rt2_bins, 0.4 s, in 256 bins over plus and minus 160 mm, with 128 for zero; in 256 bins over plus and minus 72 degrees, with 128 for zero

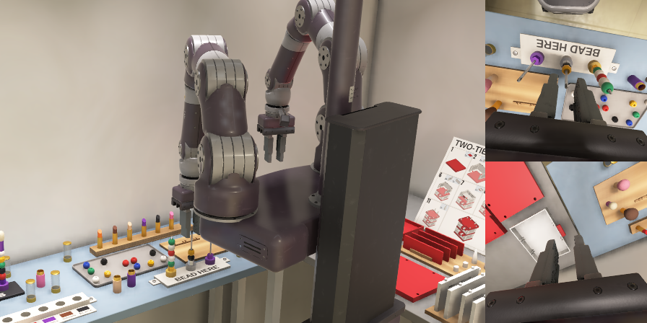R 386 -338 240, -1 0 -100, 41 91 0, 26. L 364 -5 117, 0 0 -100, 15 99 0, 26. Base. Camera -883 1168 902, 64 -69 -33, -72 -69 5

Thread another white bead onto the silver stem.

0 128 128 128 128 128 128 185 180 143 120 128 128 131 185 128 128 128
